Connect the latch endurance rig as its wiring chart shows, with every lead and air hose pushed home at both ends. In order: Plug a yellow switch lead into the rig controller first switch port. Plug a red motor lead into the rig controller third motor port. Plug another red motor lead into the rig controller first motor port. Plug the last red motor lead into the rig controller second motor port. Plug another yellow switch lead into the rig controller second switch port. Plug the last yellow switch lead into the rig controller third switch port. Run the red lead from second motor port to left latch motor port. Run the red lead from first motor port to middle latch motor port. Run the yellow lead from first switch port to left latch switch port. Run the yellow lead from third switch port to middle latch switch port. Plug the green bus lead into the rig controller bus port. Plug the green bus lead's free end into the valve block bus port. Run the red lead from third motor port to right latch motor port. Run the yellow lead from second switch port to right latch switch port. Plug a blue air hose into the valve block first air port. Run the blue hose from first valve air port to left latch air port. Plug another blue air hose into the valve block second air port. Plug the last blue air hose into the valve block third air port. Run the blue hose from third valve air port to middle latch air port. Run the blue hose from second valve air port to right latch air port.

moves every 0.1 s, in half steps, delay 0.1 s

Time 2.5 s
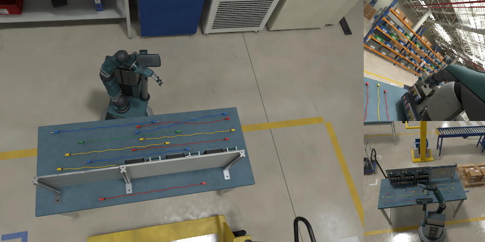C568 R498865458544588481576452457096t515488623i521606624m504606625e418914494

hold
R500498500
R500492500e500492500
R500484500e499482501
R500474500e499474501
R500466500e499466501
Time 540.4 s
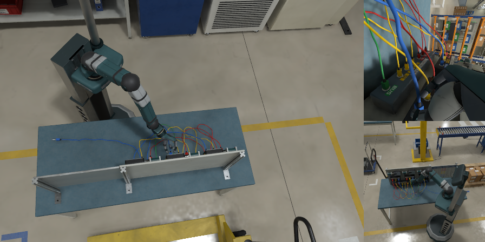C568 R531931367509562422599506515015t515526624i515568625m506544574e469814425

Ri500495500
Rt500503500i500495500
Rt500503500i500495500
Ri501495500
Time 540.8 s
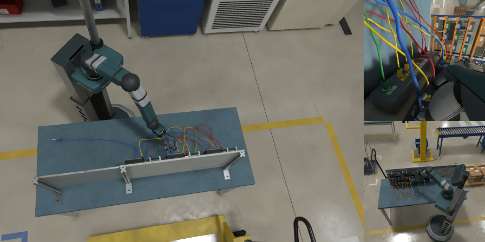C568 R531931367509562422599506516008t515530624i515562625m507544574e469814425

Rt500503500i501495500
Rt500503500i501495500
Rt500499500i500498500
Rt500504499i500495498m500500499
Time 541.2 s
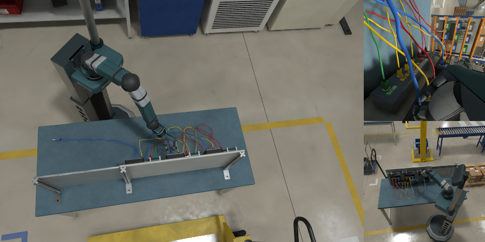C568 R531931367509562422599506516003t515532624i516558626m507544574e469814425

R499500499t500505499i500495498m500500497
Rt500507499i501494498
Rt500505499m500500497
Rt500506498i501494498m500500497
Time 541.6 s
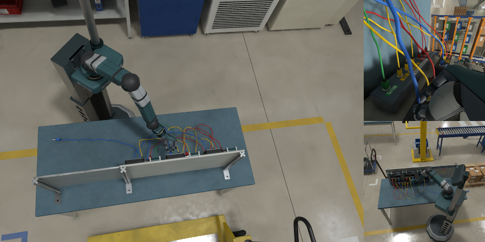C568 R531931367509562422599506516000t516535624i516555625m507544572e469814425

Rt500507498i501493498m500500497
Rm500500497
Ri501493498m500500497
Rt501509498i502491497m500500497
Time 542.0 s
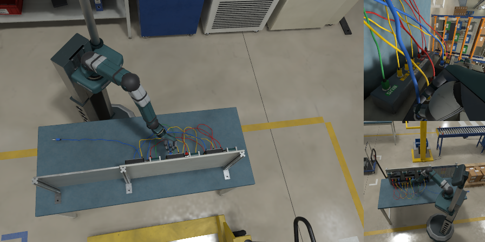C568 R531931367509562422599506516000t516535624i516554625m507544568e469814425

Rt501511497i502489496m500500497
R500500497500498503500t501513496i502487495m500500497
R503500489498494513500t501514495i502486494
R504498478496490522500t501515495i503485494m500501499
R506498468496492520500t501516494i503484493
